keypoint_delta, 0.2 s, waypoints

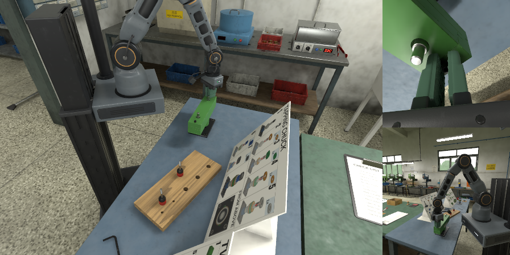R 98 527 906, 0 100 0, -58 0 81, 9. Base. Camera 645, 1 63 78, 100 -1 0

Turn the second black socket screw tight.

R500500500490500505510500496 B500500500
